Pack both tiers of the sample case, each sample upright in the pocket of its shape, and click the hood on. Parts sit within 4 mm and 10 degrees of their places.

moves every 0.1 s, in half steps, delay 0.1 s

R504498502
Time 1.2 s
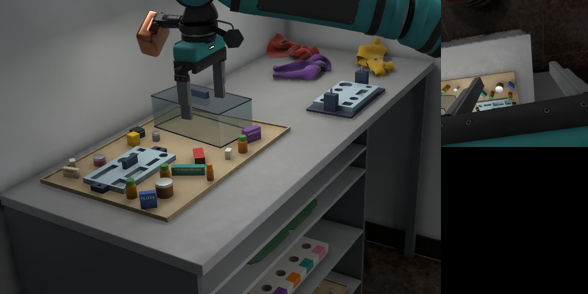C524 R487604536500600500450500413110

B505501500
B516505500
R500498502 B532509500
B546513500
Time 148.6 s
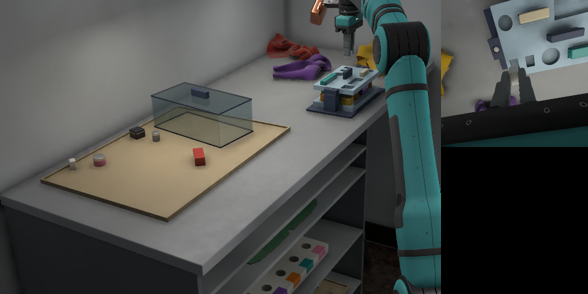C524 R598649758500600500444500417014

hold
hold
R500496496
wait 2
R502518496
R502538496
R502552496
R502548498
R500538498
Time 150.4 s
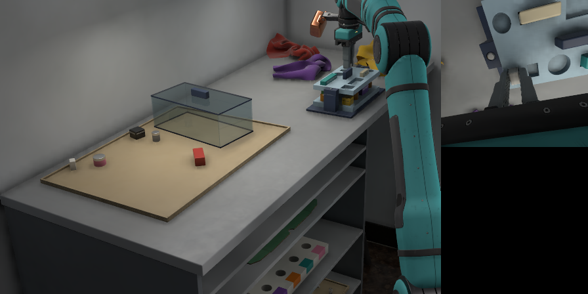C524 R598660758500600500444500417020

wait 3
R500482498
R498468496502498500521
R483444488502496500500
R463428474500490500500
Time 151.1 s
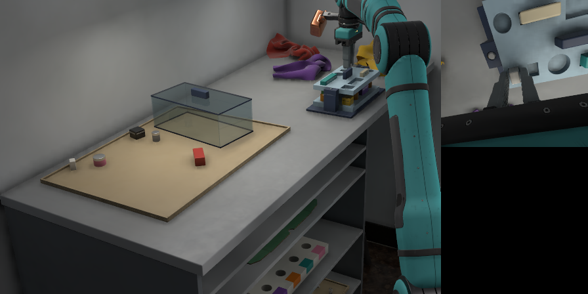C524 R598658758500600500444500417037

R427422454500482500500
R392426435500474500500
R367436420500466500500
R352446412500464500500
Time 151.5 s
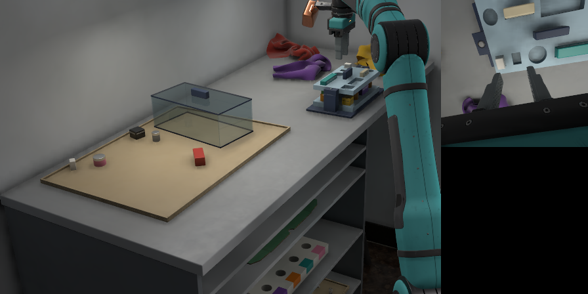C524 R590648753500600500450500413041

R345460408500462500500
R343468407500462502500
R341474407500460502500
R341478405498460502500
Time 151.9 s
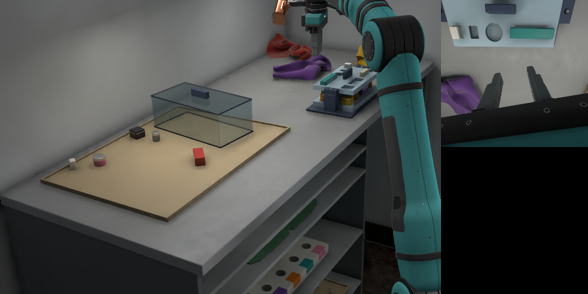C524 R564641739501600501470501405041

R341482405498460500500
R339486405498460500500
R339490405500460502500
R339492405500460502500
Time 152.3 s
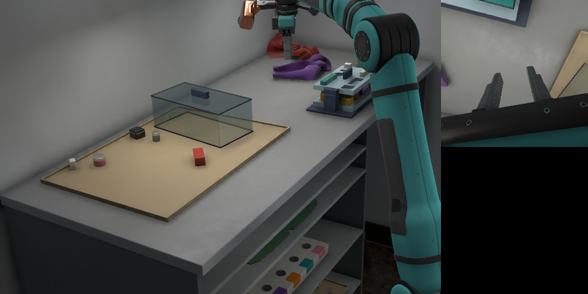C524 R540639725501600500490500400041

R339496405500460502500
R339498405500460502500
R339502405498460502500
R339502405498460502500
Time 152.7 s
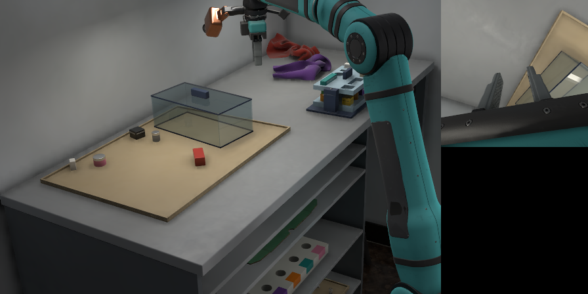C524 R516639712501600501511501401041

R339506405498460500500
R339510405500460500500
R339514405500460500500
R339518405500460502500
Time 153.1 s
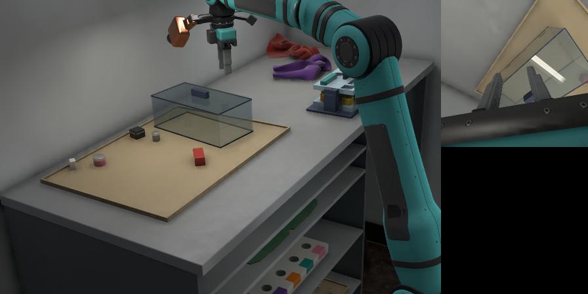C524 R492640698501600500532500405041

R339524405498460502500
R341532407498460502500
R343540409498462502500
R350550412500464502500
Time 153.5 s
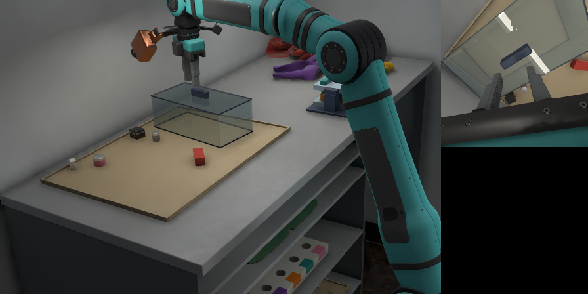C524 R468644684501600500551500414041

R371566426500470502500
R401578440500476500500
R438594463
R468602479
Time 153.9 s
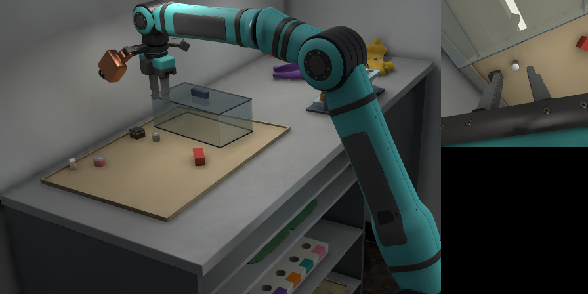C524 R449653674501600500564500423041

R489592491500496502500
R498572496
R502544498
hold
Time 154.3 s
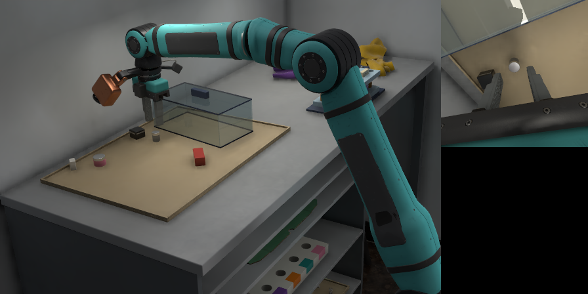C524 R446667672500600500566500424041

hold
hold
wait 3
R500508498
R500520498
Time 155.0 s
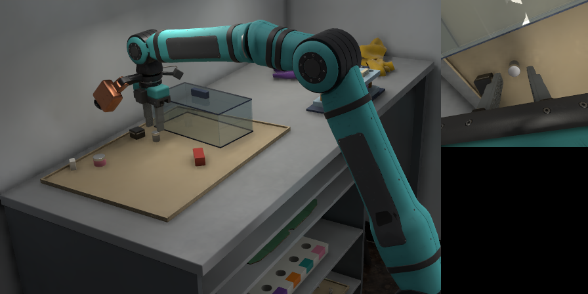C524 R446669672500600500566500425041

R500528498
R500530498
R502524498
R502516498
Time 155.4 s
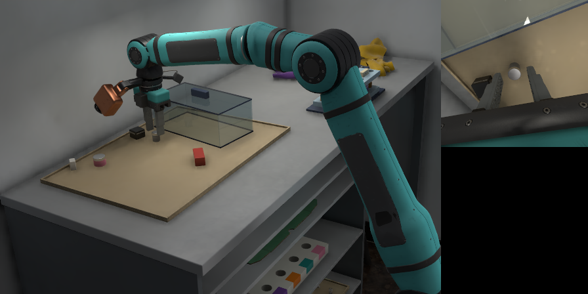C524 R446673672500600500566500425041

hold
hold
hold
R500498498500500500475
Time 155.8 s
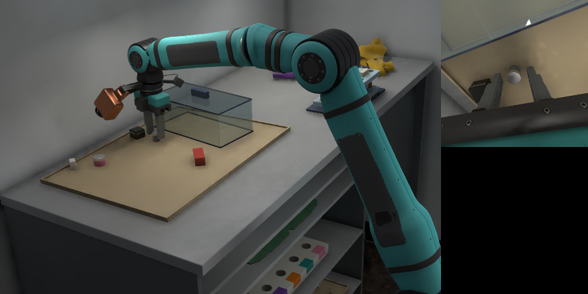C524 R446675672500600500566500425041

hold
hold
hold
hold
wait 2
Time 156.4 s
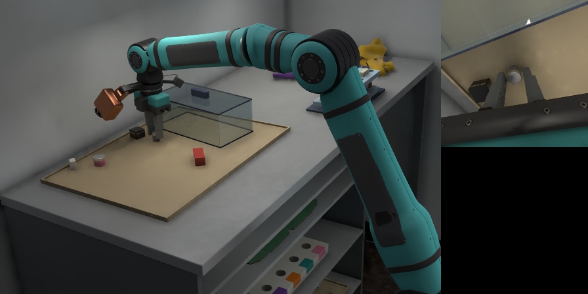C524 R446675672500600500566500425021

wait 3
R502484500
R502464500
R502426500
R506390499
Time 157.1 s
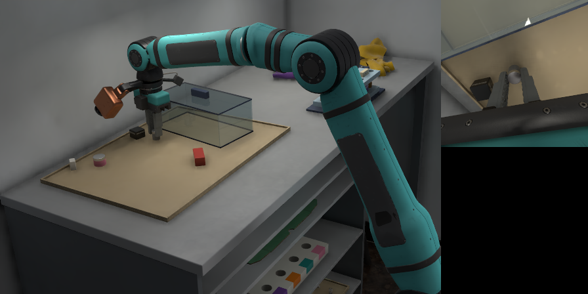C524 R446671672500600500566500425021

R525362509
R553346520500498500500
R587352537500496500500
R616366550
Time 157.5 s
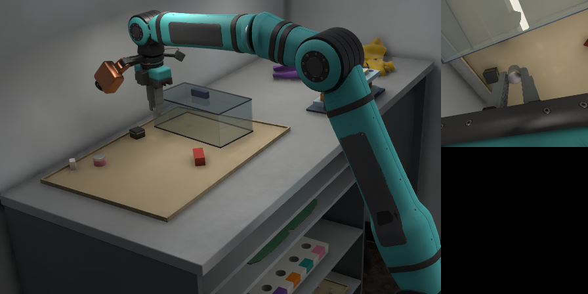C524 R452651675500600500566500425021

R639390559500494500500
R654410566500494498500
R665426571500492498500
R669438572500492498500
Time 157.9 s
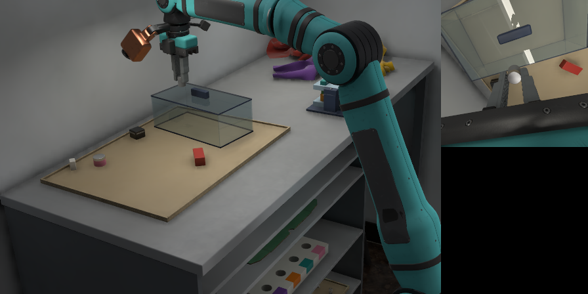C524 R473636684499600500569500427021

R671448574
R673458576502492498500
R675464575502492498500
R677472577502492498500
